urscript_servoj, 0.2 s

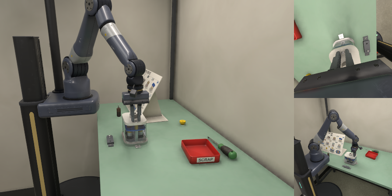R joints 53 43 93 0 44 36, 328 -350 943, 0 0 -100, -100 -2 0, 17. Torso joints 586. Base. Camera 174 -1201 1276, 23 94 -27, 97 -23 0
servoj([0.9166, 0.7505, 1.6183, 0.0009, 0.7695, 0.6333])
rq_move(217)
set_torso([0.586])
set_base([0.000, 0.000, 0.0000])

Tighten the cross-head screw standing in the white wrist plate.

servoj([0.9178, 0.7498, 1.6169, 0.0021, 0.7730, 0.1508])
